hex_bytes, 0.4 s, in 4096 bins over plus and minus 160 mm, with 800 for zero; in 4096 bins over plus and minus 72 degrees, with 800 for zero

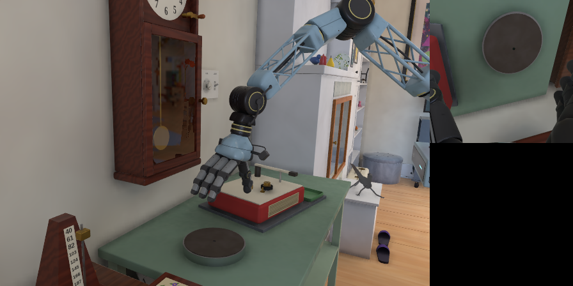R 42 326 914, -19 98 -10, -62 -20 -76, 152, tips 0 -111 163, 30 109 166, 0 109 166, -30 109 166. Camera 1220, 0 19 98, 100 -2 0

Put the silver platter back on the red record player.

8579A6A2090D87185D000800800800800800800800800800800800800
